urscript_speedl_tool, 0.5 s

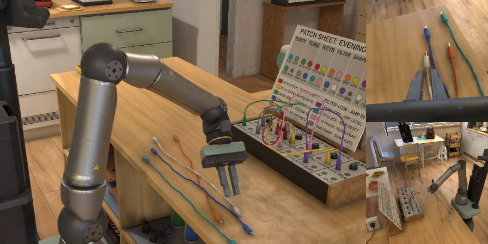R 122 640 1075, 19 71 -68, -96 0 -27, 13. Base. Camera 677, 0 39 92, 100 0 0

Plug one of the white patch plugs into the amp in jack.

speedl(in_tool([-0.012, -0.001, 0.044, 0.00, 0.00, 0.00]), a=5)
rq_move(225)
set_base([0.000, 0.000, 0.000])
